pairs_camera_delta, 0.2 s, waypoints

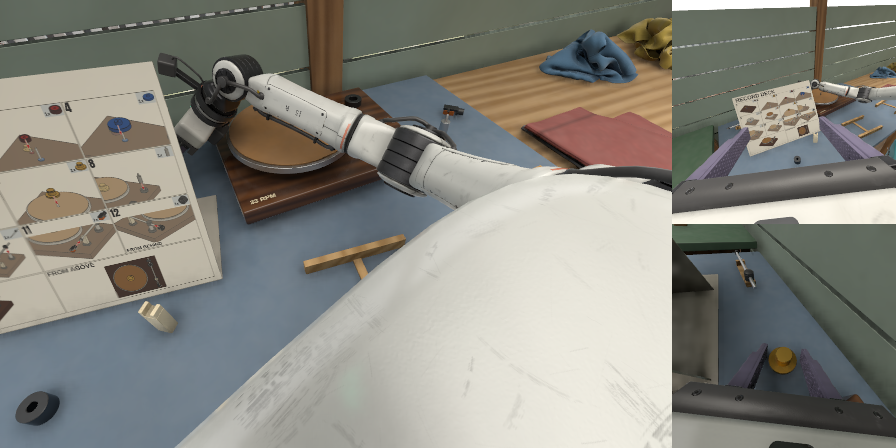R -345 -137 627, -75 36 56, 12 -76 64, 60. L -380 118 -2, 2 -49 87, 100 -1 -3, 128. Base. Head -45 50. Camera 422, 0 -64 -77

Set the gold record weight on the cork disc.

R: position x=-1 y=+0 z=+1 grip=-40 | L: position x=+0 y=+0 z=+0
